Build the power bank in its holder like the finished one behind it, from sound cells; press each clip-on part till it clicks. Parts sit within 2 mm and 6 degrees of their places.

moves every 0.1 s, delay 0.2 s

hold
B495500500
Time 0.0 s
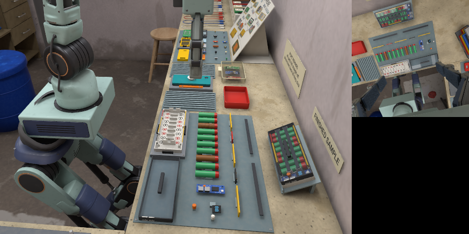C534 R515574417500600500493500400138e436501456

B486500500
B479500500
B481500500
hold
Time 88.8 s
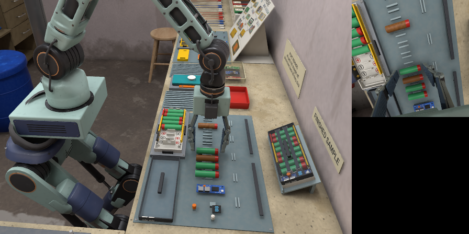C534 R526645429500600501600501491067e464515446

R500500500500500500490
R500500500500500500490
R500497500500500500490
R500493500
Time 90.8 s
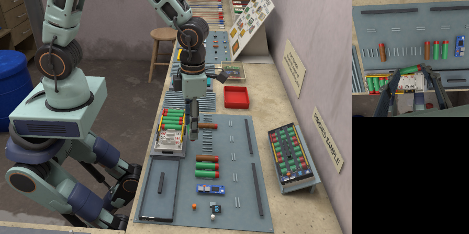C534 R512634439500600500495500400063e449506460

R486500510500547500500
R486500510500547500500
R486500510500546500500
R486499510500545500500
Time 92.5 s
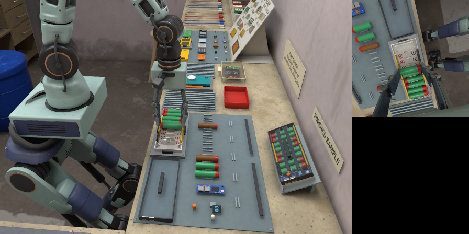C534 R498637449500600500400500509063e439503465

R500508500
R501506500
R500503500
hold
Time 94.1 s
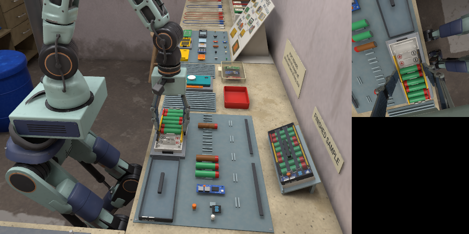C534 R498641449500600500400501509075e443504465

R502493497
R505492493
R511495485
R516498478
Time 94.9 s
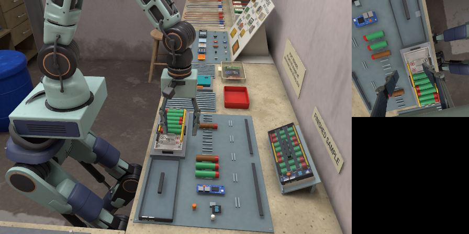C534 R508637435500600500400500509075e451507462

R528503461
R523506468e527516491
R517508476
R512508483
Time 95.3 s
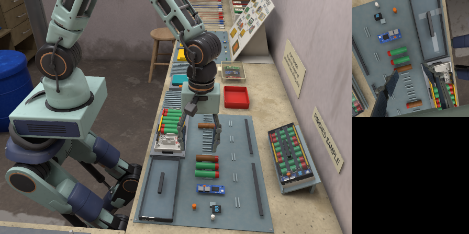C534 R521639417500600500400500509075e465514457

R507506490
R503504497
hold
R499500500
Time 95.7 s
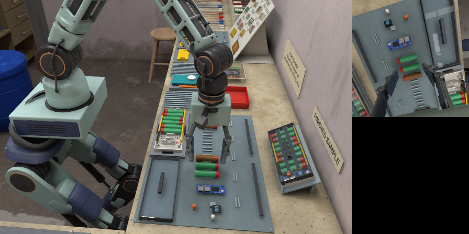C534 R524642413500600500400500509075e469517455

hold
hold
hold
R501503500
R501507500
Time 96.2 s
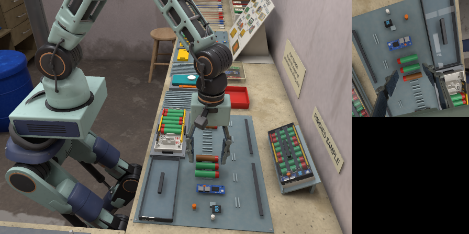C534 R524642413501600500400501509075e469517455

R501508500
R500507500
R500505500
hold
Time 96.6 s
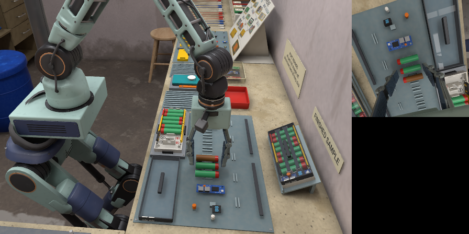C534 R524645413500600500400500509075e471518454

hold
hold
hold
R500500500500500500460
R500500500500500500460
R500500500500500500460
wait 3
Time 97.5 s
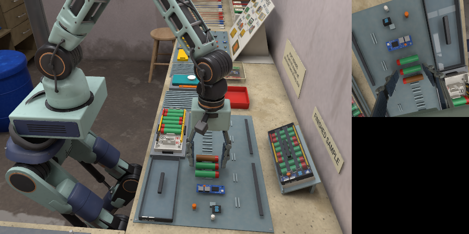C534 R524645413501600500400501509074e471518454

R500500500500500500460
R500500500500500500490
R500500500500500500490
R500500500500500500490
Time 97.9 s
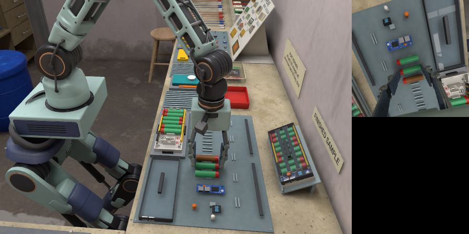C534 R524645413501600500400501509064e471518454

R500497500
R500491500
R500484501
R499477502
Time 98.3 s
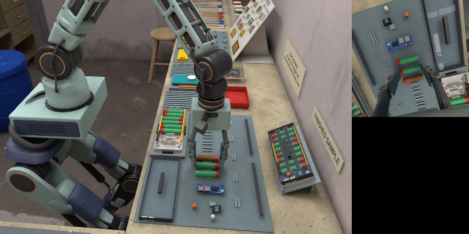C534 R524644413501600500400501509063e470518455

R495473506
R489474511
R482480519
R476488528
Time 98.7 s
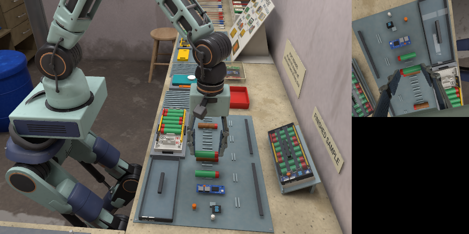C534 R521632417501600499400501509063e462512457

R471495534
R468499537
R468504537
R470510534
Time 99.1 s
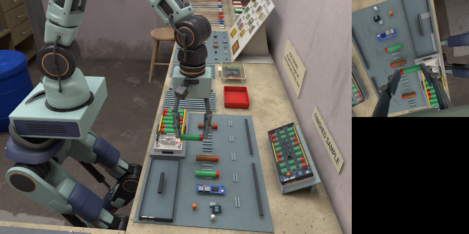C534 R508630432501600499400501509063e447505462

R476512528
R483512520
R490510512
R495507506
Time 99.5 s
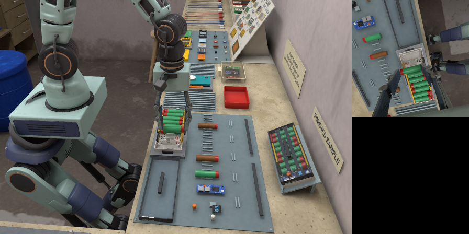C534 R499634442501600499400501509063e439503463

R498503502
hold
hold
hold
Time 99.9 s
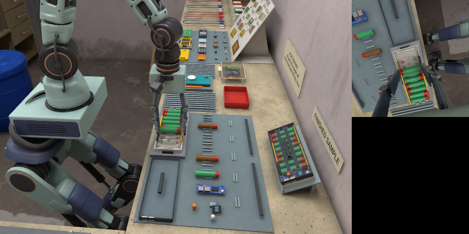C534 R497636443501600500400501509063e439503464

R500504500
R500508500
R500509500
R500508499
R501506499
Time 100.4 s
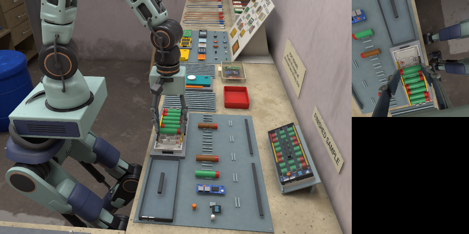C534 R497639443500600500400500509063e442503464

R500504500
hold
hold
hold
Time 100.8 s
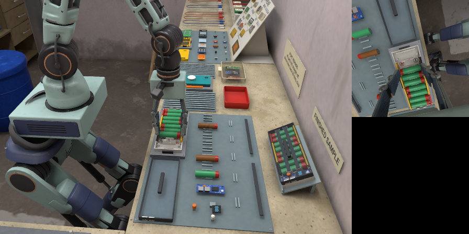C534 R497641443500600500400500509063e444504464

R501500500500500500511
hold
R500500500
hold
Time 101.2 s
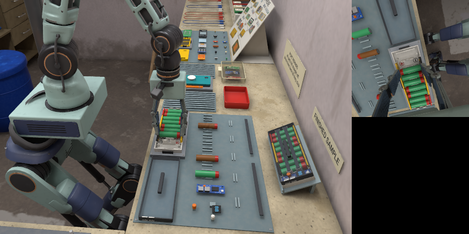C534 R497641443500600500400500509069e444504464

R500499500
R500496500
R502493497
R504492493
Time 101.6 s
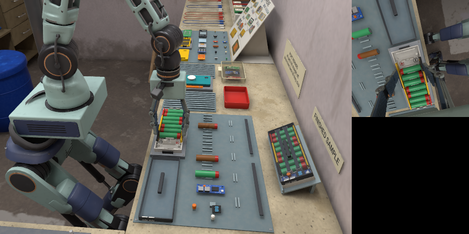C534 R497640443500600500400500509075e443504464

R509494487
R514497479
R520500470
R526501462
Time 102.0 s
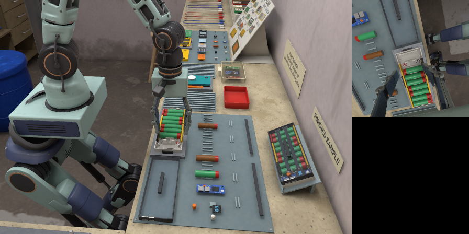C534 R500637439501600500400501509075e445504463

R529501457
R529500455
R528501457
R525505463
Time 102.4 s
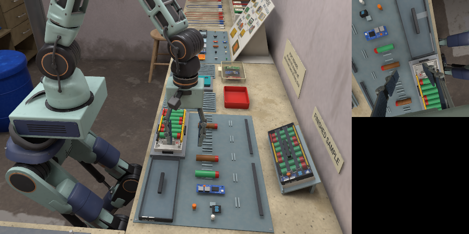C534 R514638419500600500400500509075e459510458

R520508472
R514508480
R508507488
R503505494
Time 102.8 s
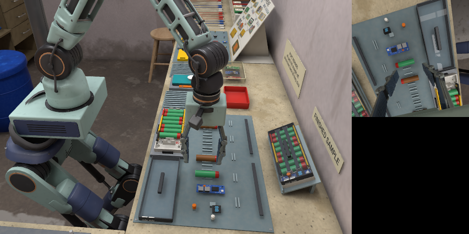C534 R522640407500600500400500509075e469517452

R501502499
hold
hold
R500500500
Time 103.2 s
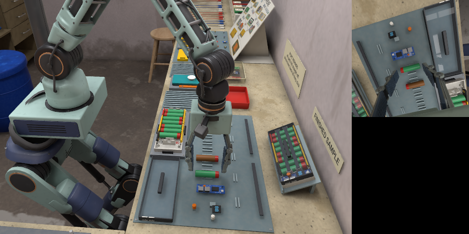C534 R524642405500600500400500509075e471518451

hold
hold
R500504500
R500507500
R500508500
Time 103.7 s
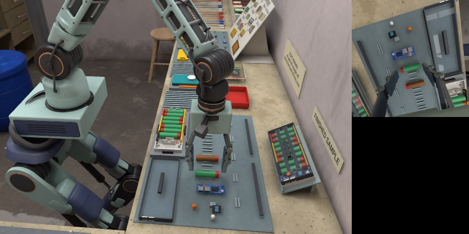C534 R524643405501600500400501509075e471519451

R500506500
R500504500
R500502500
R500501500
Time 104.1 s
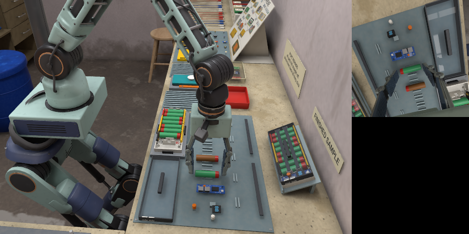C534 R524645405500600500400500509075e472520450

hold
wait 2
R500500500500500500460
R500500500500500500460
R500500500500500500460
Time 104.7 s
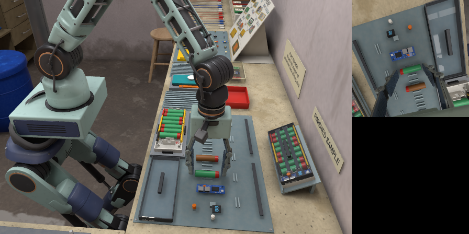C534 R524645405500600500400500509074e472520450

R500500500500500500460
R500500500500500500490
R500500500500500500490
R500497500500500500490
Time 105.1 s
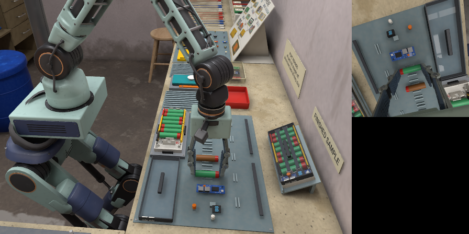C534 R524645405500600500400500509064e472520450

R500492500
R500486500
R499480501
R496479505
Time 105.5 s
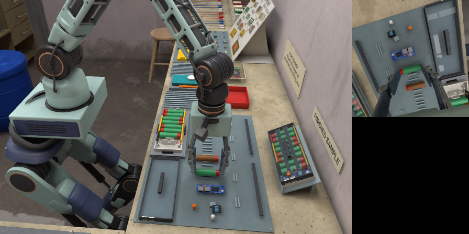C534 R524641405501600500400501509063e471519451

R492482510
R486489517
R480495525
R475499532
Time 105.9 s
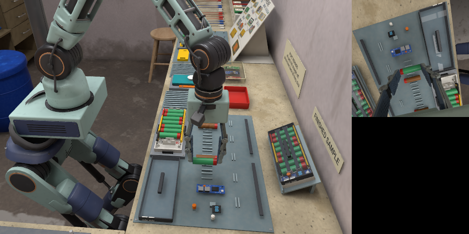C534 R519634411501600499400501509063e464513454

R471500537
R468500539
R469500538
R474501534
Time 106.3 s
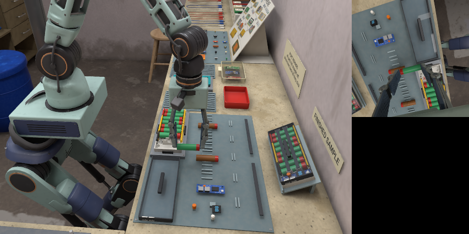C534 R507634425501600499400501509063e450506460

R479502527
R486503518
R492503510
R496503505
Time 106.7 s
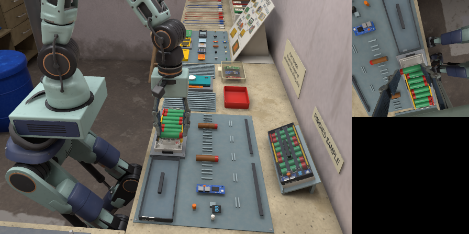C534 R497635437501600499400501509063e440503462

R499503501
hold
hold
hold
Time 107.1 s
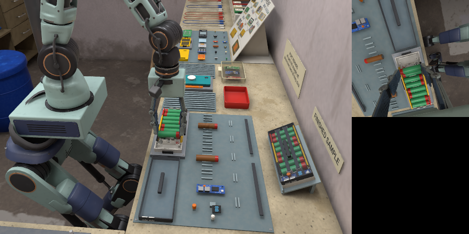C534 R497636438500600500400500509063e440503462

hold
R500503500
R500507500
R501509500
R500508500
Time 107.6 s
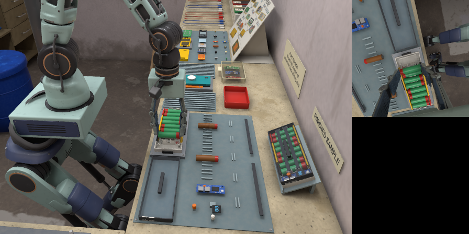C534 R497638438500600500400500509063e442503462

R500506500
R500504500
hold
hold
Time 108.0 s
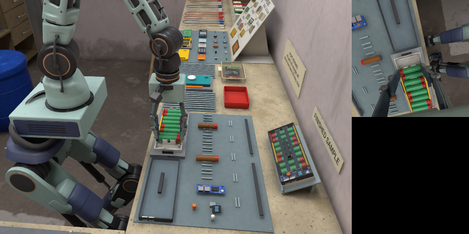C534 R497641438500600500400500509063e445504463

hold
R500500500500500500510
R500500500500500500509
hold
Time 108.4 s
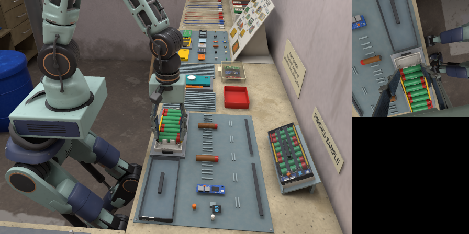C534 R497641438500600500400500509066e445504463

hold
R500499500
R500496500
R501494498
R502492494
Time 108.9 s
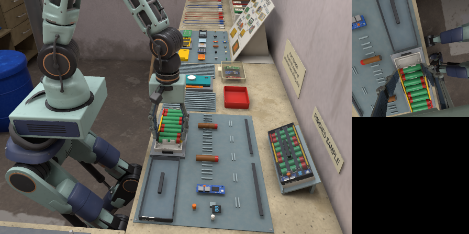C534 R497640438500600500400500509073e444504463

R506494487
R510497479
R514500471
R518500463
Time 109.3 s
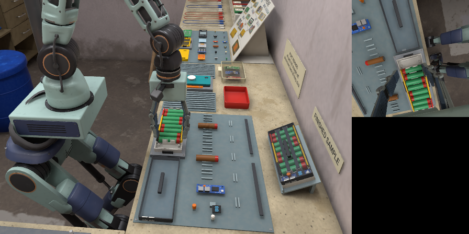C534 R499638432500600500400500509073e445504461

R521500457
R523500453
R522500453
R522501454
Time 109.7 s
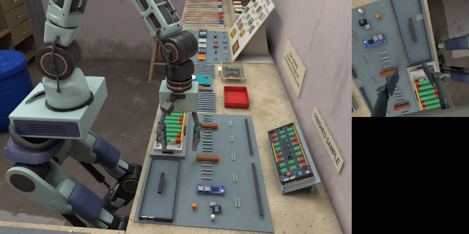C534 R509637414500600500400500509073e457510456

R520503459
R517507464
R513509474
R509508482
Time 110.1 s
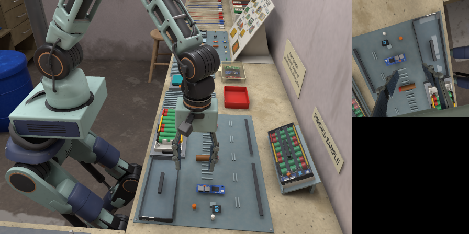C534 R517639398500600500400500509073e468518447

R505506490
R502504495
R501502499
R501501500
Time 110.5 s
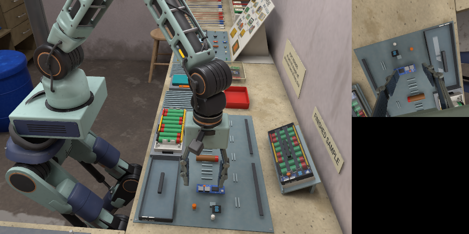C534 R520642391500600500400500509073e472521443

hold
hold
hold
R500503500499500500466
R500507500
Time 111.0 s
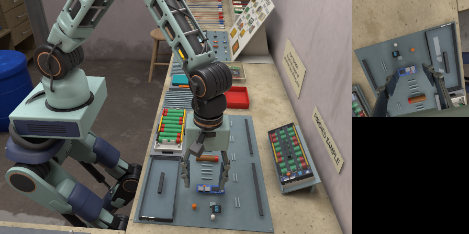C534 R521642391501600500400501509073e472521443

R500508500
R500506500
R500504500
hold
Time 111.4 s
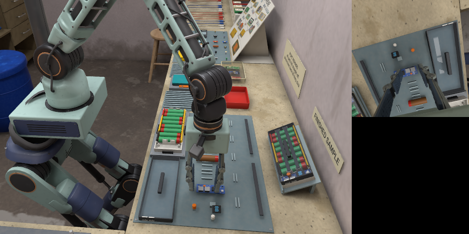C534 R521645391500600499400500509038e473522443

R500501500
hold
hold
R500500500500500500461
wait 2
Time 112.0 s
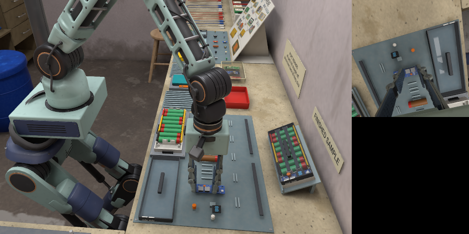C534 R521646391501600499400501509038e473522443

hold
hold
hold
R500498500
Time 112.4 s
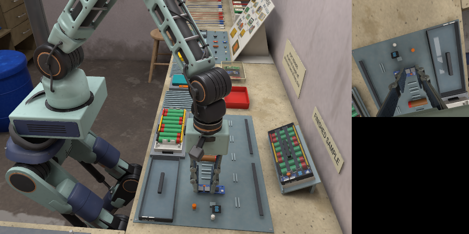C534 R521646391501600499400501509028e473522443

R500493500
R500487501
R499483502
R495483506
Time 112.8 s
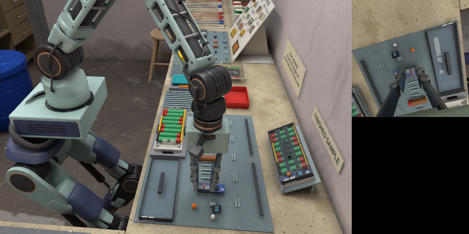C534 R521643391501600499400501509028e472521444

R491486512
R486491520
R481496528
R475500534
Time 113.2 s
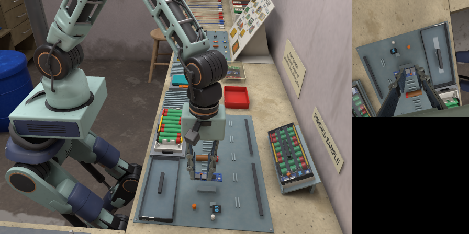C534 R517637396501600499400501509028e466516448

R471500539
R470500542
R470500541
R473501537
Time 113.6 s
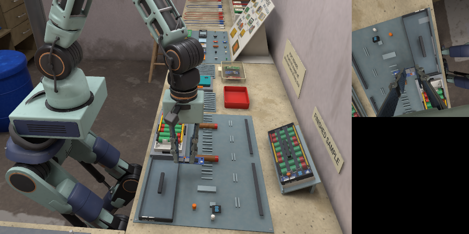C534 R503637415501600498400501509028e454508456

R477501533
R482502525
R488503516
R493502509
